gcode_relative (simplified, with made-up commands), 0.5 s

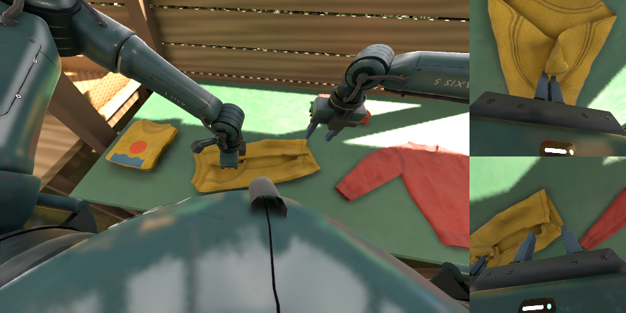R 465 -192 125, 11 0 -99, -1 -100 -1, 50. L 385 68 38, 15 2 -99, 98 14 15, 3. Base. Head 9 54. Camera 101 11 474, 58 9 -81, 15 -99 0

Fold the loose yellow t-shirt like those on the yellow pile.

T2 G91 G1 X-15.5 Y-1.6 Z-3.3 A1.1 B-8.0 C-0.1 S0.8
